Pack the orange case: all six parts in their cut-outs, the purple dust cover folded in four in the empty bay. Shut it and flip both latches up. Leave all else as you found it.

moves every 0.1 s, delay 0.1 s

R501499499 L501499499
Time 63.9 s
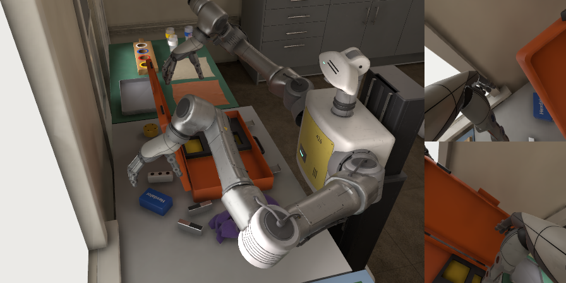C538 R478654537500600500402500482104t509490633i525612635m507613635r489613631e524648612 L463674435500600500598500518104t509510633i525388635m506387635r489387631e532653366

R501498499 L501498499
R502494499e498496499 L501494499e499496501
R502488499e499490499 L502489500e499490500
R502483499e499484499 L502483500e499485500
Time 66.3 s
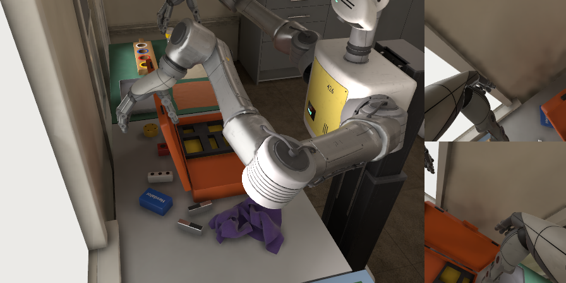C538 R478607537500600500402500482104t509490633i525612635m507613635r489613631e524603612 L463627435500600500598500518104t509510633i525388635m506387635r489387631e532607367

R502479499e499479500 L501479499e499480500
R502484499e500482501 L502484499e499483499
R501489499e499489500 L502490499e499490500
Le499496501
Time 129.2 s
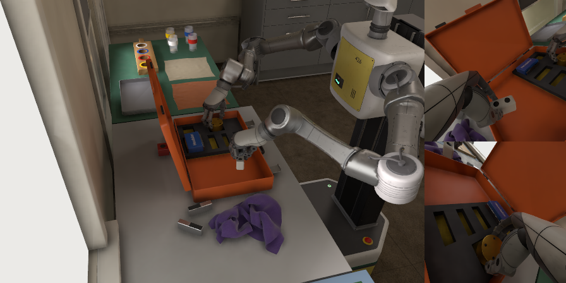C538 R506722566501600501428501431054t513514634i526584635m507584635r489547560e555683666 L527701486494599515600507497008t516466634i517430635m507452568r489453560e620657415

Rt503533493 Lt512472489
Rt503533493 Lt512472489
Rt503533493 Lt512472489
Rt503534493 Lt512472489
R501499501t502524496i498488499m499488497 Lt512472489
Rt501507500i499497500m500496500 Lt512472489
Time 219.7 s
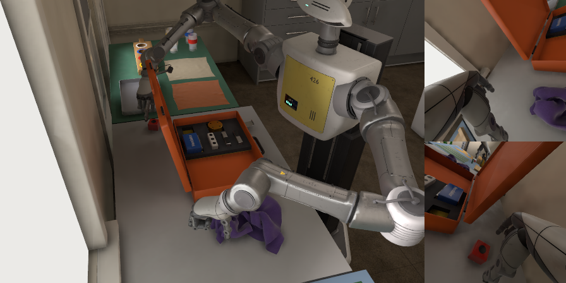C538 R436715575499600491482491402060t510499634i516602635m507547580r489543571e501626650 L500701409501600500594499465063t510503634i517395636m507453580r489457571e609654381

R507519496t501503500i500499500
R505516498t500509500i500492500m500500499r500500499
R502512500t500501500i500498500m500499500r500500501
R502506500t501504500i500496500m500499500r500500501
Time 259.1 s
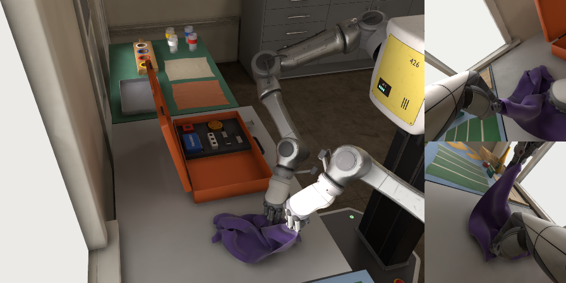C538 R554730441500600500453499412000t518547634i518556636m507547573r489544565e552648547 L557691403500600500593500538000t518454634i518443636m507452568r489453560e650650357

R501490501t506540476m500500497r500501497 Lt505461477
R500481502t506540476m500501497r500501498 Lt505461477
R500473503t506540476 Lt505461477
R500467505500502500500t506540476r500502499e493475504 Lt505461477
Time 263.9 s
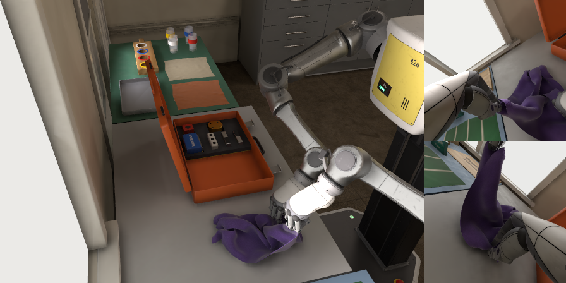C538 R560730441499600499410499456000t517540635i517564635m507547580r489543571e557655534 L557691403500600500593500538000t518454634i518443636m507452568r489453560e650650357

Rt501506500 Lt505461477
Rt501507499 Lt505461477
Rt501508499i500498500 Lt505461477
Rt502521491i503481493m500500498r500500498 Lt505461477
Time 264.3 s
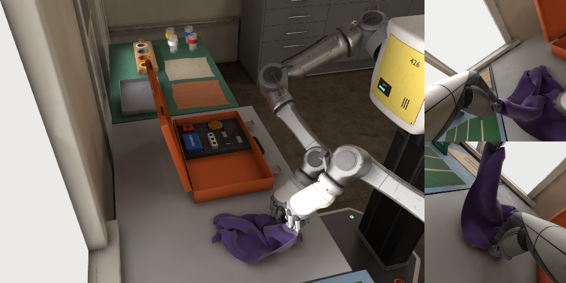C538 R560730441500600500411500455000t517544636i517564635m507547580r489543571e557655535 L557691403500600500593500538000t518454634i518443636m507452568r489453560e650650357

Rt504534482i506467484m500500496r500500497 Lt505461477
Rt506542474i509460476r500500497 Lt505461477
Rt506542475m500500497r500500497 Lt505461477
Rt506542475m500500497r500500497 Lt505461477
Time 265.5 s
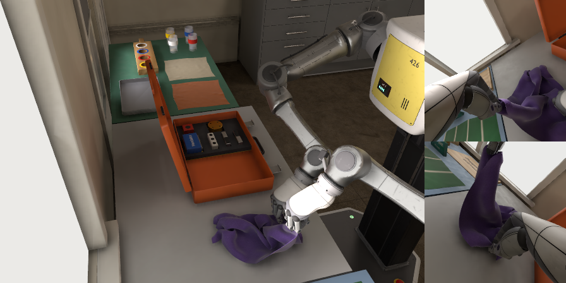C538 R560728441500600500410500456000t518547634i517562635m507548570r489545562e556652534 L557691403500600501593499538000t518454634i518443636m507452568r489453560e650650357

R501472501t506542475e494483500 Lt505461477
R501476501t506542475 Lt505461477
R500481501t506542475 Lt505461477
R501489501t506542475 Lt505461477
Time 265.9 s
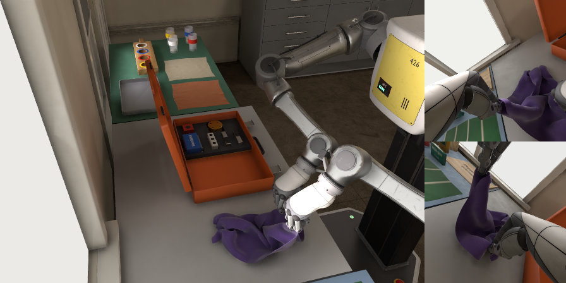C538 R560716441500600500410499456000t518547634i517562635m507549568r489546561e554646535 L557691403500600500593500538000t518454634i518443636m507452568r489453560e650650357

Rt506542475 Lt505461477
R501498501t506542475 Lt505461477
Rt506542475 Lt505461477
Rt506542475 Lt505461477
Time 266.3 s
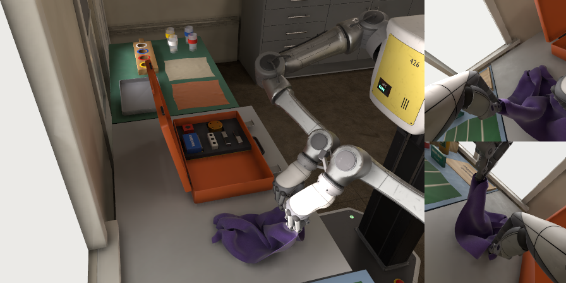C538 R560713441500600500410500456000t518547634i517562635m507549568r489546561e553644535 L557691403500600500593500538000t518454634i518443636m507452568r489453560e650650357

Rt506542475 Lt505461477
Rt506542475 Lt505461477
Rt506542475 Lt505461477
Rt506542475 Lt505461477
Rt506542475 Lt505461477
Rt506542475 Lt505461477
Rt506542475 Lt505461477
Rt506542475 Lt505461477
Rt506542475 Lt505461477
R498494502500501500500t506542475 L499496500t505461477
R495488502t506542475 L497492499t505461477
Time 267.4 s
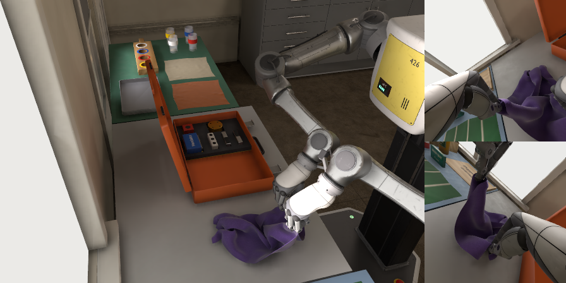C538 R560713441500600500410500456000t518547634i517562635m507549568r489546561e553644535 L557691403500600501593499538000t518454634i518443636m507452568r489453560e650650357

R489476503501502500500t506542475 L493486498501501500500t505461477
R483465505501503501500t506542475e493475503 L490480496501502500500t505461477
R478456505501503501500t506542475e492468504 L487475494501503501500t505461477
R476452506502503500500t506542475e492465507 L485472494501503501500t505461477
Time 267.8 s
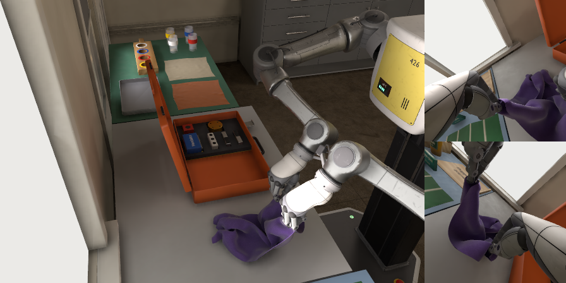C538 R554702442499600501409499459000t518547634i517562635m507549568r489546561e551638536 L553685402500600501593499536000t518454634i518443636m507452568r489453560e648647357

R475449506502504500500t506542475e494467505 L485471494501502501500t505461477
R475449506502504501500t506542475e495465507 L485471494502502501500t505461477
R475450506501503501500t506542475 L485470494502502501500t505461477
R474451506501503501500t506542475 L485470493501502501500t505461477
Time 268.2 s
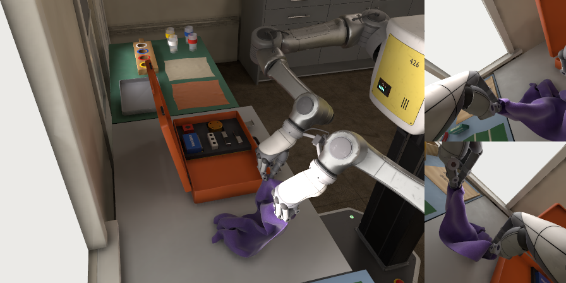C538 R543681444499600503407500464000t518547634i517562635m507549568r489546561e548623539 L546673398499600504595499533000t518454634i518443636m507452568r489453560e645641356

R474453506502503501500t506542475 L485469493501502501500t505461477
R475457506502503501500t506542475 L485471494501503501500t505461477
R476460506501503501500t506542475e501474502 L485469494t505461477
R477463506501503500500t506542475 L484468494t505461477
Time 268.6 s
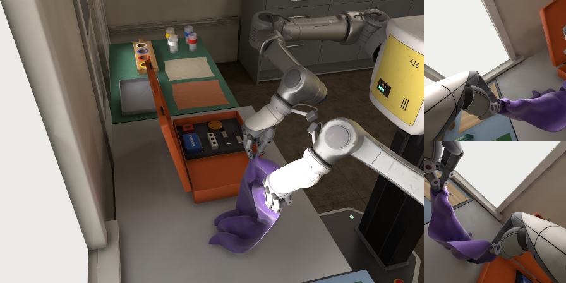C538 R532663446498600505405500468000t518547634i517562635m507549568r489546561e548611542 L539661395499600506596500529000t518454634i518443636m507452568r489453560e640635356

R477464506501502500500t506542475 L484466493501501500500t505461477
R477465507501502501500t506542475 L484467493501502500500t505461477
R477465507500502501500t506542475 L484466494t505461477
R477466506500502501500t506542475 L484466494500501501500t505461477
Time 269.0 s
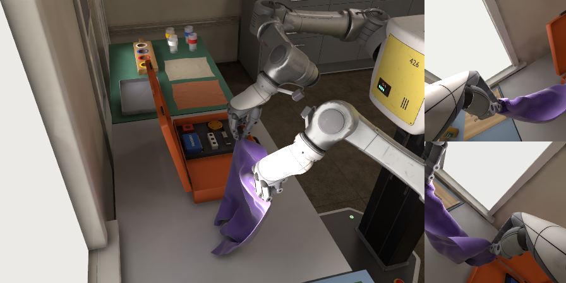C538 R523650448498600507404500470000t518547634i517562635m507549568r489546561e548602543 L533649392499600507596499528000t518454634i518443636m507452568r489453560e634628358

R476466506501502501500t506542475 L484466493500501501500t505461477
R475466506501502501500t506542475e505481495 L484466493501502501500t505461477
R476467506501502501500t506542475 L485466494t505461477
R477467507500502501500t506542475 L486467494500501501500t505461477
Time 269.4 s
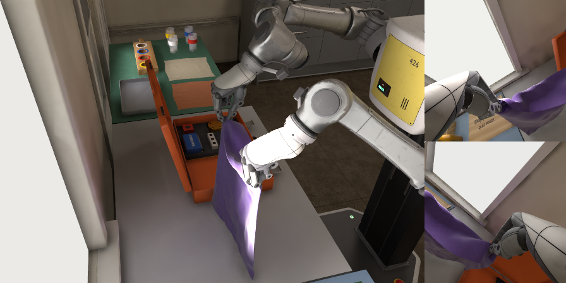C538 R511634450498600508404500473000t518547634i517562635m507549568r489546561e550594542 L525634388498600508597499525000t518454634i518443636m507452568r489453560e627622361

R482473506500502501500t506542475 L489473496t505461477
R488482505t506542475 L492481498500501501500t505461477
R494490502t506542475 L496490500t505461477
Rt506542475 Lt505461477
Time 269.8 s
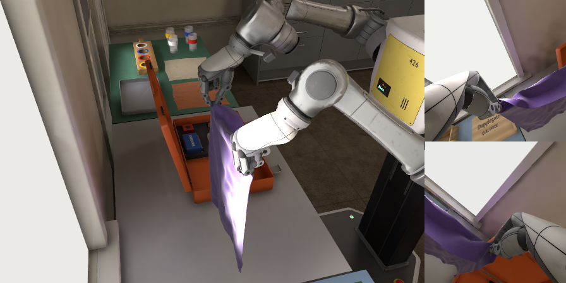C538 R503624452498600508403500476000t518547634i517562635m507549568r489546561e551589541 L520624386498600509597500524000t518453634i518443636m507452568r489453560e621616364

Rt506542475 Lt505461477
R502499502t506542475 L502499501t505461477
Rt506542475 Lt505461477
Rt506542475 Lt505461477
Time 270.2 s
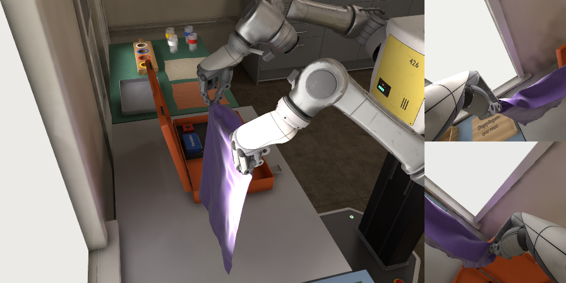C538 R503624451497600508403499476000t518547634i517562635m507549568r489546561e552589540 L520624386498600509597500524000t518453634i518443636m507452568r489453560e621616364

Rt506542475 Lt505461477
R501499502t506542475 Lt505461477
Rt506542475 Lt505461477
Rt506542475 Lt505461477
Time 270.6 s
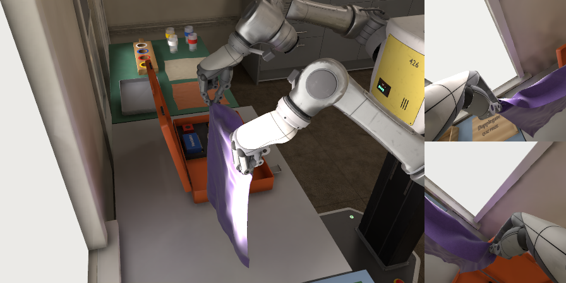C538 R503624452497600508403499476000t518547634i517562635m507549568r489546561e552589541 L520624386498600509597500524000t518453634i518443636m507452568r489453560e621616364

Rt506542475 L501498502500500499500t505461477
Rt506542475 Lt505461477
Rt506542475 L501499502500500500500t505461477
Rt506542475 Lt505461477
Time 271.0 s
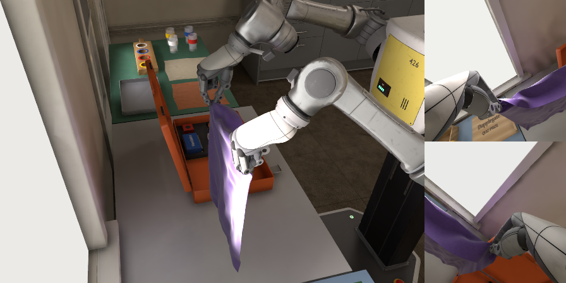C538 R503624452497600508403499476000t518547634i517562635m507549568r489546561e551589541 L520624386499600509597499524000t518453634i518443636m507452568r489453560e621615364

R502499502t506542475 Lt505461477
Rt506542475 Lt505461477
Rt506542475 Lt505461477
Rt506542475 Lt505461477
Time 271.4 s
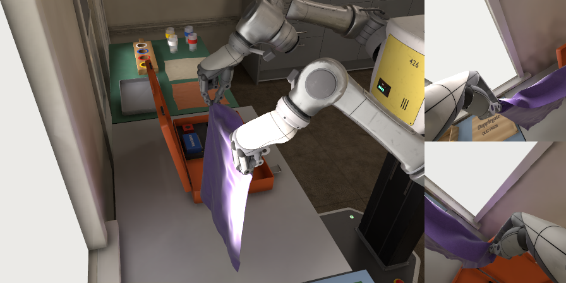C538 R503624452497600508403499475000t518547634i517562635m507549568r489546561e551589541 L520624386498600509597500524000t518453634i518443636m507452568r489453560e621616364

Rt506542475 Lt505461477
Rt506542475 Lt505461477
Rt506542475 Lt505461477
Rt506542475 Lt505461477
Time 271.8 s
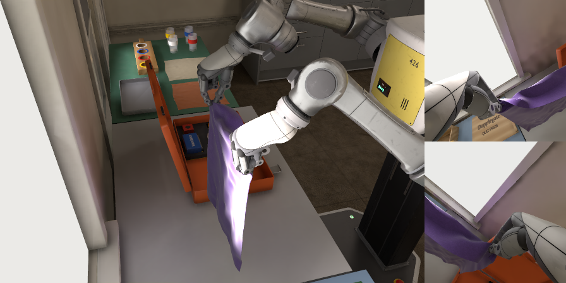C538 R503624452497600508403499476000t518547634i517562635m507549568r489546561e551589541 L520624386498600509597500524000t518453634i518443636m507452568r489453560e621616364

Rt506542475 Lt505461477
Rt506542475 Lt505461477
Rt506542475 Lt505461477
Rt506542475 Lt505461477
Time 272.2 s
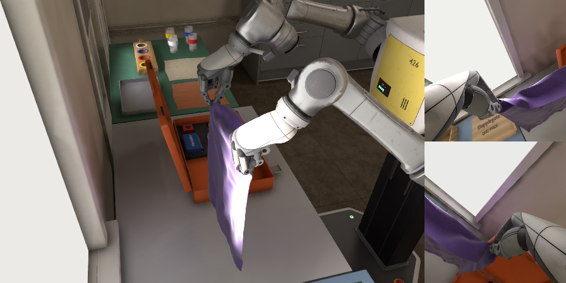C538 R503624452497600508403499476000t518547634i517562635m507549568r489546561e551589541 L520624386498600509597500524000t518453634i518443636m507452568r489453560e621616364

Rt506542475 Lt505461477
Rt506542475 Lt505461477
Rt506542475 Lt505461477
Rt506542475 Lt505461477
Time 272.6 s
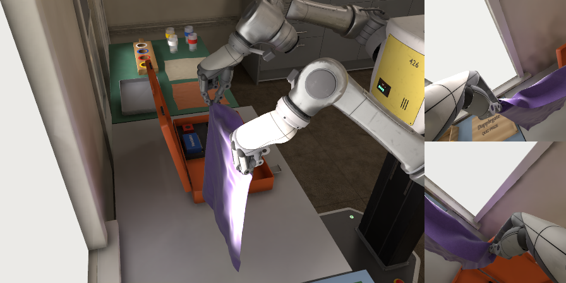C538 R503624452497600508403499476000t518547634i517562635m507549568r489546561e551589541 L520624386498600509597500524000t518453634i518443636m507452568r489453560e621616364

Rt506542475 Lt505461477
Rt506542475 Lt505461477
Rt506542475 Lt505461477
Rt506542475 Lt505461477
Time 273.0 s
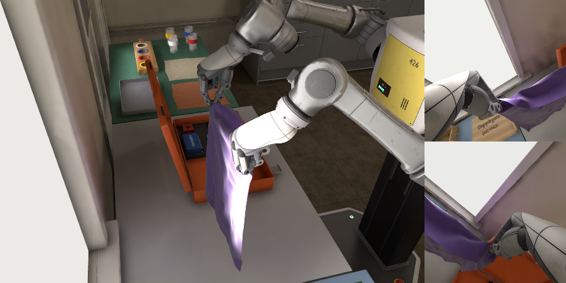C538 R503624452497600508403499476000t518547634i517562635m507549568r489546561e551589541 L520624386498600509597500524000t518453634i518443636m507452568r489453560e621616364

Rt506542475 Lt505461477
Rt506542475 Lt505461477
Rt506542475 Lt505461477
Rt506542475 Lt505461477
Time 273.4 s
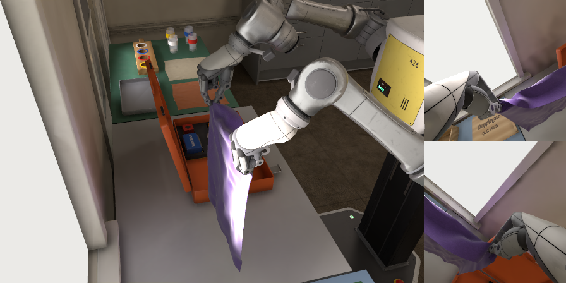C538 R503624452497600508403499476000t518547634i517562635m507549568r489546561e551589541 L520624386498600509597500524000t518453634i518443636m507452568r489453560e621616364

Rt506542475 Lt505461477
Rt506542475 Lt505461477
Rt506542475 Lt505461477
Rt506542475 Lt505461477
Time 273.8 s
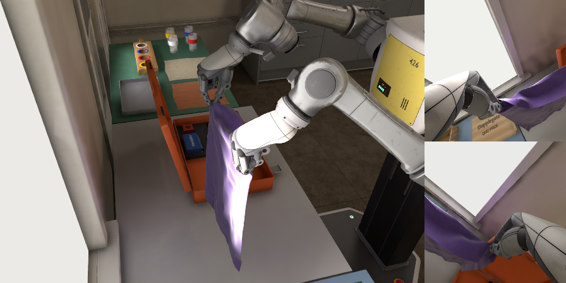C538 R503624452497600508403499476000t518547634i517562635m507549568r489546561e551589541 L520624386498600509597500524000t518453634i518443636m507452568r489453560e621616364

Rt506542475 Lt505461477
Rt506542475 Lt505461477
R501500500t506542475 L501501500t505461477
R502501499t506542475 L502506497501500500500t505461477
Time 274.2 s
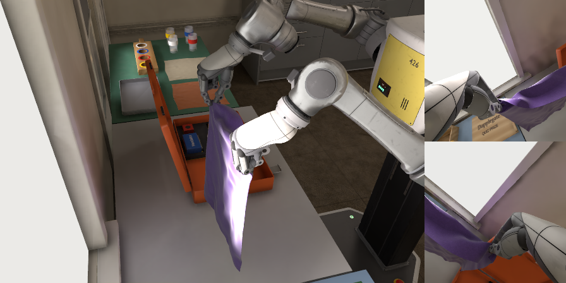C538 R503624452497600508403499476000t518547634i517562635m507549568r489546561e551589541 L520624386498600509597500524000t518453634i518443636m507452568r489453560e621616364

R503503496t506542475 L503511494t505461477
R503504494t506542475 L504515492502500501500t505461477
R503505493t506542475 L504516491502500501500t505461477i509544472e508508495
R503504494t506542475 L504517491502500501500t505461477
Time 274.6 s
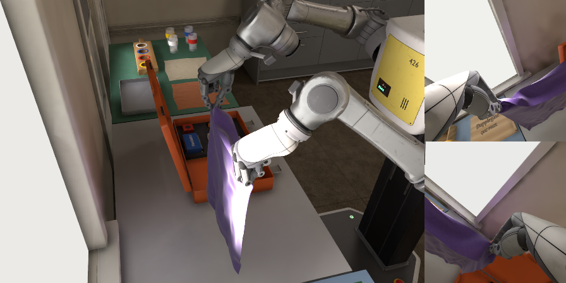C538 R504626449497600508403499475000t518547634i517562635m507549568r489546561e552590539 L521629383498599511597499525000t518453634i518443636m507452568r489453560e623618363

R503504495t506542475 L503515493502500501500t505461477
R503503496t506542475 L503512494t505461477
R502502498t506542475 L502507497501500500500t505461477
Rt506542475 L501502500t505461477
